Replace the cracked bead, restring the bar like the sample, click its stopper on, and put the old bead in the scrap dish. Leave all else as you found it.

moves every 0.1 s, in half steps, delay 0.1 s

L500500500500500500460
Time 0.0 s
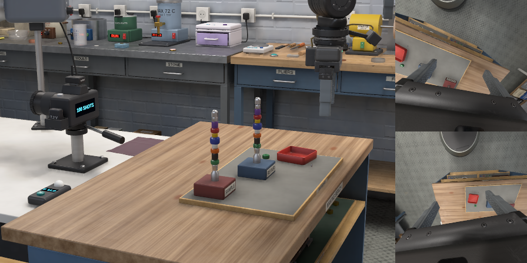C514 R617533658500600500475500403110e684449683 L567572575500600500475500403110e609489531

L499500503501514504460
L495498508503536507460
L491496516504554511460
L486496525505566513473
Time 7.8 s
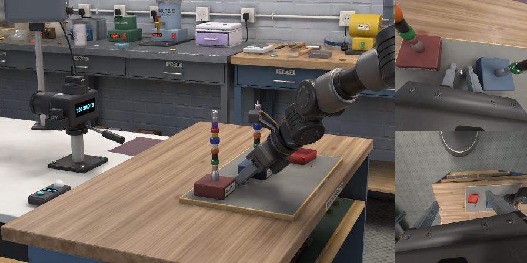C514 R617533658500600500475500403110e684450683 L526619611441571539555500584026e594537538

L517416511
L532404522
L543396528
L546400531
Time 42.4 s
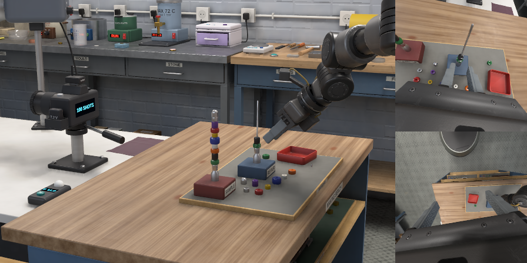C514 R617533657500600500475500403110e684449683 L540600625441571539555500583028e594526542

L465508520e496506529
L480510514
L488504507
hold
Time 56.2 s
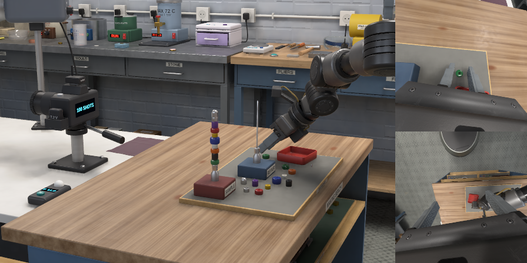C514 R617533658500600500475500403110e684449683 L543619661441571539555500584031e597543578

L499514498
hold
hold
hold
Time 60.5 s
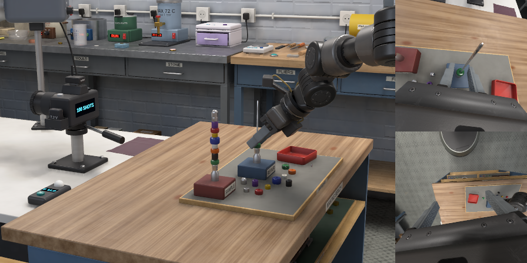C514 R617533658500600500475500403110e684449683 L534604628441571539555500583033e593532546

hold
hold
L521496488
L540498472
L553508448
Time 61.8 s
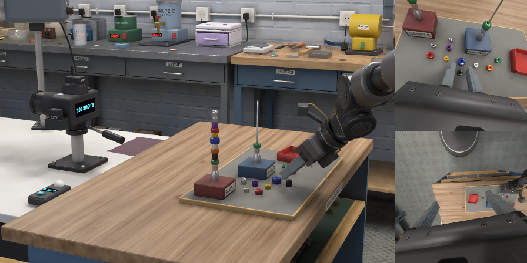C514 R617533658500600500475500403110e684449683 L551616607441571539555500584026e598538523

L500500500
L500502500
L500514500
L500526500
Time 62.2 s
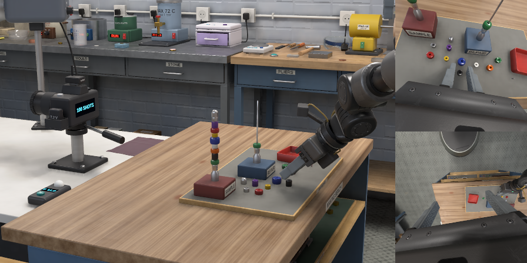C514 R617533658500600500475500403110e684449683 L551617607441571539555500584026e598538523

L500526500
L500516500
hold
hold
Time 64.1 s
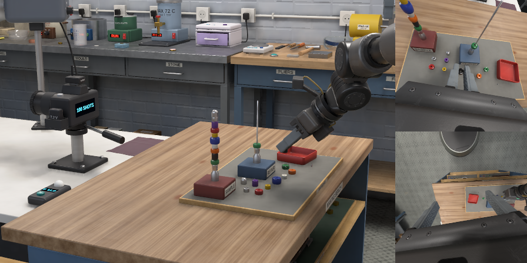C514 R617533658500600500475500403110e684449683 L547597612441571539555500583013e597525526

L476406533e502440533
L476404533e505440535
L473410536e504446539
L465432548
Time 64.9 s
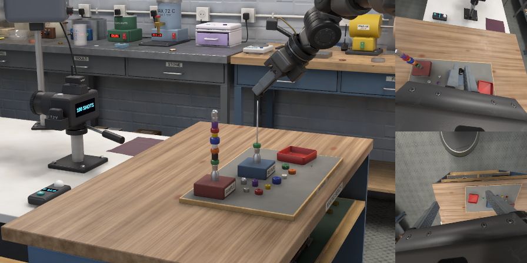C514 R617533658500600500475500403110e684449683 L535574628441571539555500584013e597512544

L498504501
hold
hold
L501508502
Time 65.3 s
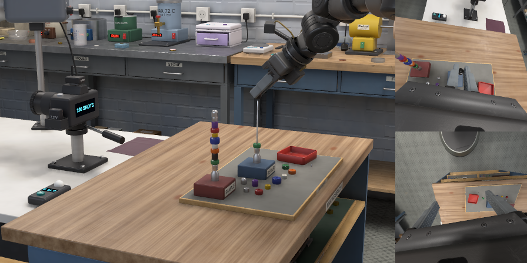C514 R617533657500600500475500403110e684449683 L535574628441571539555500584013e597512544

L499518503
L500540500
L499562498
L499584498
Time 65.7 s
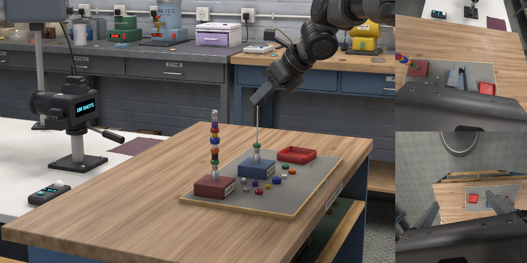C514 R617533658500600500475500403110e684449683 L535582628441571539555500584013e595517545

L500596500
L500582500e493546505
L500558500
L502534499
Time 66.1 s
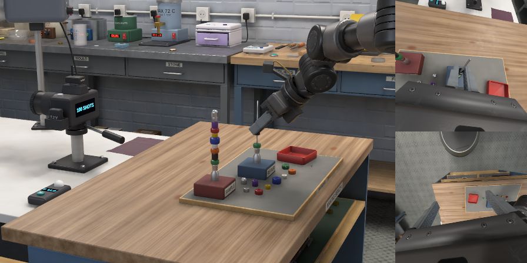C514 R617533658500600500475500403110e684449683 L534599628441571539555500584013e594527546

L502520499500500500515
L500508500
hold
hold
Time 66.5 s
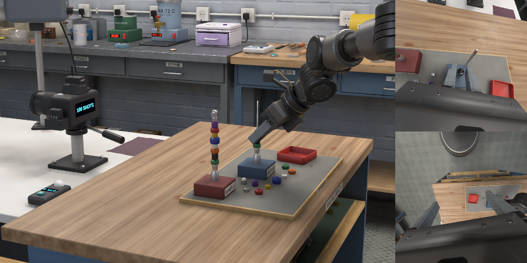C514 R617533658500600500475500403110e684449683 L535602628441571539555500584028e594529546

hold
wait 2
L521498488
L543498477
L559510480
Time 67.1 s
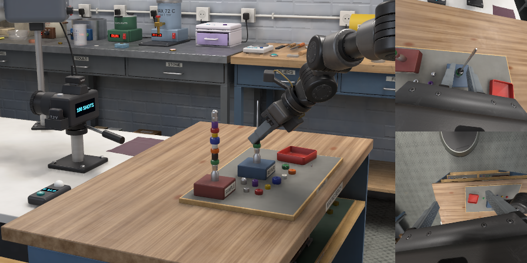C514 R617533658500600500475500403110e684449683 L538602627441571539555500584028e594529542

L566528494500500500503
L571550511
L565562524
L547560523
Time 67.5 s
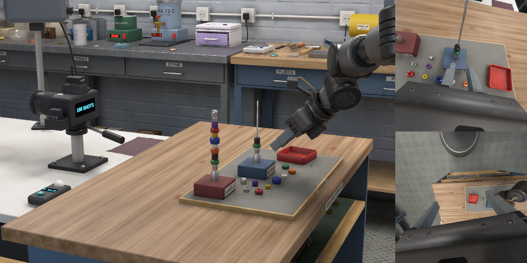C514 R617533657500600500475500403110e684449683 L551609627441571539555500584031e594534543

L524542512
L510522503e499508509
Le499500503
hold
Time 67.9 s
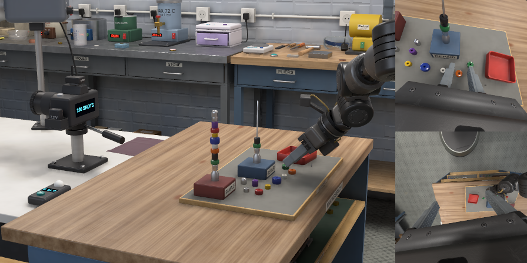C514 R617533658500600500475500403110e684449683 L556616629441571539555500584031e593537545

hold
L500516500
L500528500
L500528500
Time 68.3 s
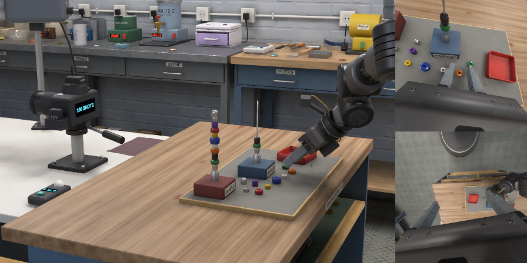C514 R617533658500600500475500403110e684449683 L556618629441571539555500584031e593540545

L500514500
L500504500
hold
hold
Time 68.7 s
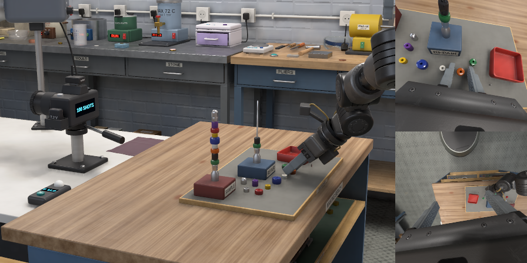C514 R617533658500600500475500403110e684449683 L556621629441571539555500584031e593541545

L500500500500500500478
hold
hold
hold
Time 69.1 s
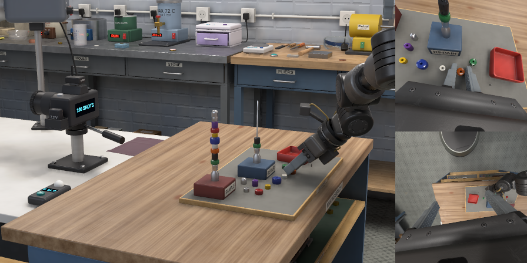C514 R617533658500600500475500403110e684449683 L556621629441571539555500584017e593541545

hold
hold
L500478500
L500454500
L492426501
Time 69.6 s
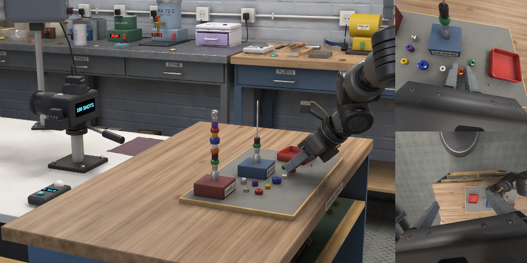C514 R617533658500600500475500403110e684449683 L556616629441571539555500584017e593538544

L485410499e501434497
L478398500e505426496
L477402500e507430497
L474404499
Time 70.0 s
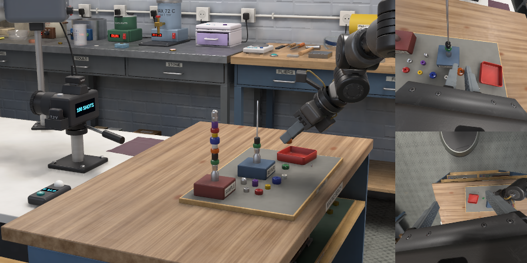C514 R617533658500600500475500403110e684449683 L552597629441571539555500584017e594524543

L472402500
L470404499
L466408500
L451434500
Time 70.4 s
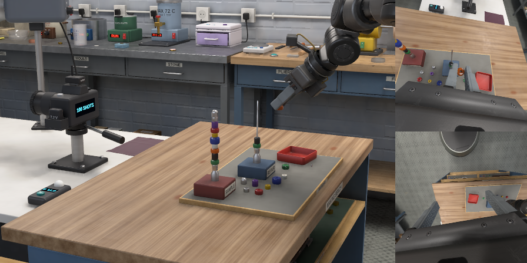C514 R617533658500600500475500403110e684449683 L545577629441571539555500584017e597513542

L437464498
L448496499
L468514500
L487514499
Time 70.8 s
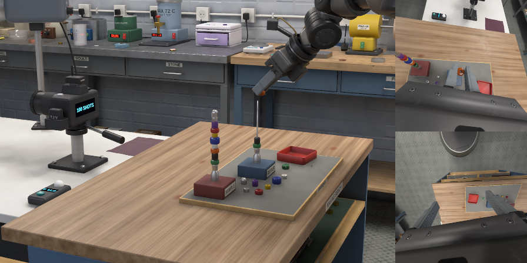C514 R617533658500600500475500403110e684449683 L535574628441571539555500584017e596513544

hold
hold
hold
L500508500
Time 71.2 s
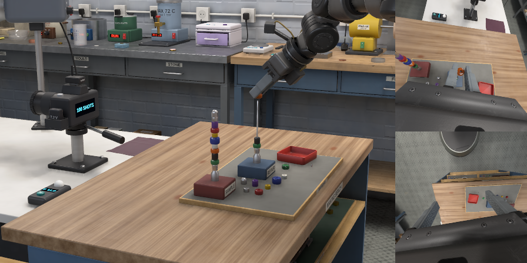C514 R617533658500600500475500403110e684449683 L535574628441571539555500584017e596513544

L498518501
L500536500e496516501
L500554500e494526502
L501574502
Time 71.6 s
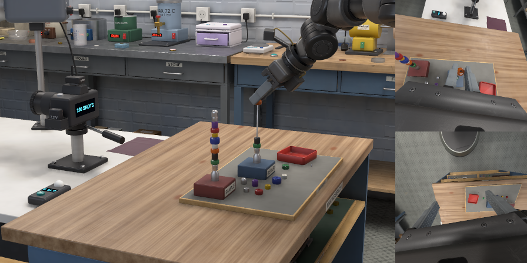C514 R617533658500600500475500403110e684449683 L535582628441571539555500584017e595517545

L501582502
L500570500
L502550499
L502528499
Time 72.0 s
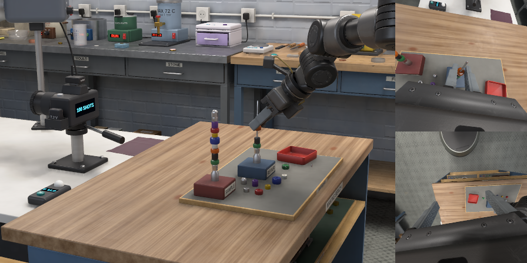C514 R617533658500600500475500403110e684449683 L535596628441571539555500584017e594526545

L500514500501500502516
L500506500
hold
hold
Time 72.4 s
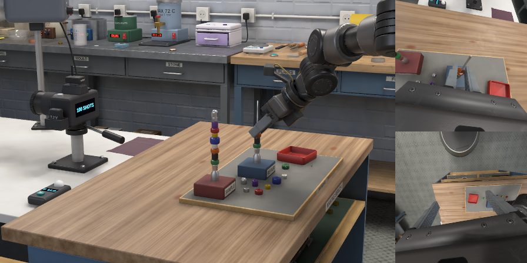C514 R617533658500600500475500403110e684449683 L535598628440570539555500584017e594528545

hold
hold
hold
hold
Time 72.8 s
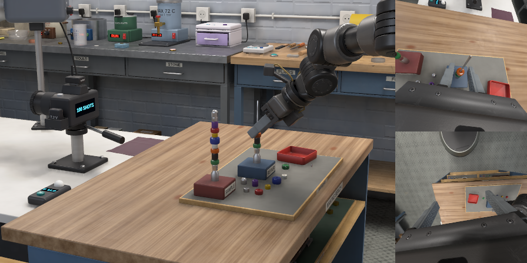C514 R617533658500600500475500403110e684449683 L535598628440570539555500584033e594528545

hold
hold
L520498486
L539498474
L550514468
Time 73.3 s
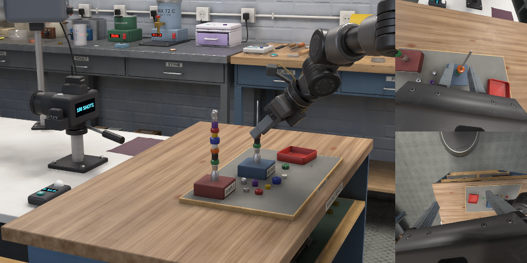C514 R617533658500600500475500403110e684449683 L539598626440570539555500584033e594527541

L553538471499500498492
L549566477e500534478
L539580485e500540489
L527572492
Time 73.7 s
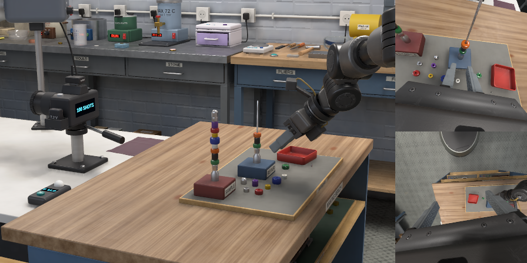C514 R617533658500600500475500403110e684449683 L549610621441571539555500584025e594533536

L513548495
L506522498
hold
hold
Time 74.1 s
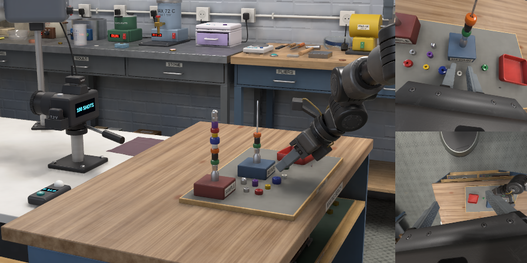C514 R617533658500600500475500403110e684449683 L550616620441571539555500584025e594537536

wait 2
L500500500
L500508500
L500522500
L500528500
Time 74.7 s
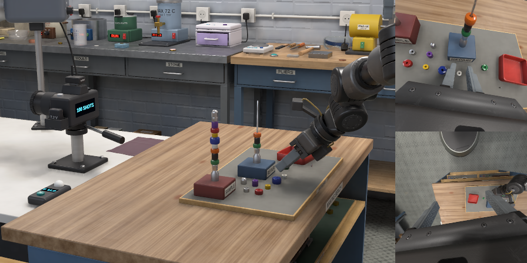C514 R617533658500600500475500403110e684449683 L550617620441571539555500584025e594539536

L500522500
hold
L502502499
L502500499
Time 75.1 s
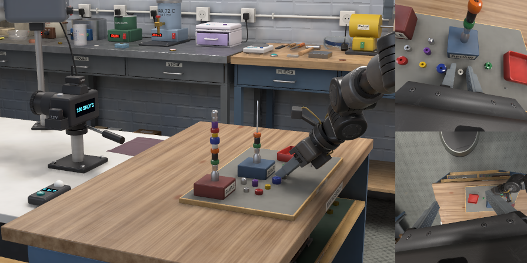C514 R617533658500600500475500403110e684449683 L550621620441571539555500584025e594541537

L502500499500500500482
L500500500
hold
hold
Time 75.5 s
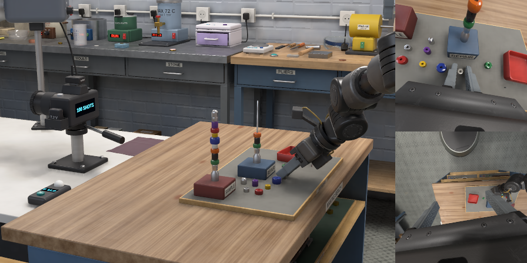C514 R617533658500600500475500403110e684449683 L550621620441571539555500584012e594541536

hold
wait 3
L500478500
L498454501
L494426502
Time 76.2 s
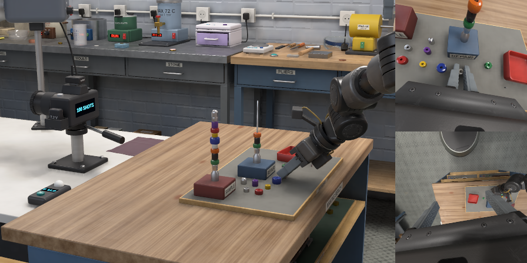C514 R617533658500600500475500403110e684449683 L550618620441571539555500584011e594538536

L493410505
L488400507e503430503
L484400508e505426509
L485400510
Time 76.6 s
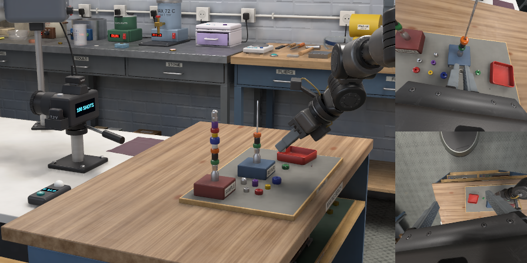C514 R617533658500600500475500403110e684449683 L548599621441571539555500584011e595525536

L485402510
L480402510
L475410512
L461436521
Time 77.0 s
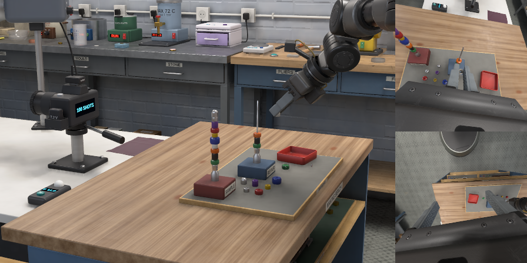C514 R617533658500600500475500403110e684449683 L544579623441571539555500584011e597513538

L449466528
L456496524
L473514513501500502500
L489514504
